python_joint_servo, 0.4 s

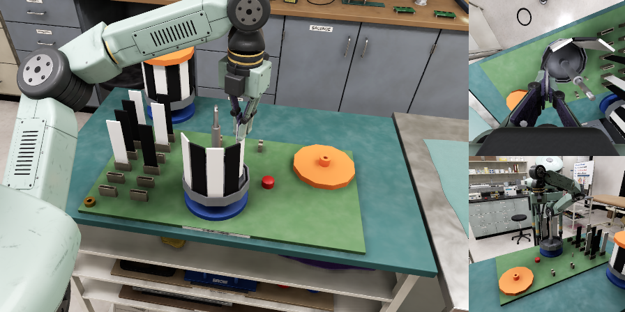R joints -23 122 70 86 57 109 -61, 631 -228 251, -1 0 -100, 23 97 0, 3. Torso joints 602. Base. Camera 43 -368 693, 73 19 -65, 27 -96 3
arm.servo_j([-0.396, 2.133, 1.228, 1.495, 0.994, 1.907, -1.069])
arm.gripper.move(0.003)
torso.move(0.602)
base.move(0.000, 0.000, 0.000)

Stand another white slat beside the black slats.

arm.servo_j([-0.372, 2.137, 1.242, 1.491, 1.000, 1.893, -1.089])
arm.gripper.move(0.000)
